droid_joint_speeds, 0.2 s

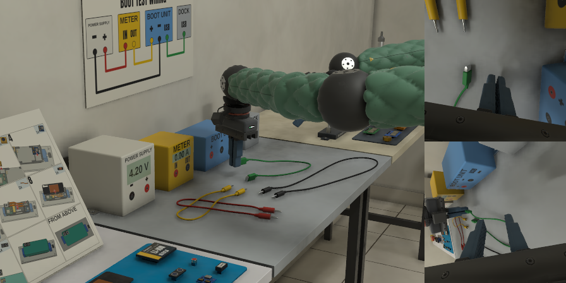R joints 30 83 -41 106 -73 35 -147, 747 -544 871, 59 49 -64, -21 -68 -71, 31. L joints 81 -11 -91 49 -98 82 -68, 881 -317 803, 2 -2 -100, 79 -62 3, 3. Torso joints 611. Base. Camera 587 1404 1349, 19 -94 -27, -98 -20 1

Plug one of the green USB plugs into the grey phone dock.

[0.00, 0.00, 0.00, 0.00, 0.00, 0.00, 0.00, 0.72, 0.02, 0.09, 0.04, 0.39, -0.13, -0.49, -0.65, 1.00, -0.001, 0.000, 0.000, 0.00]
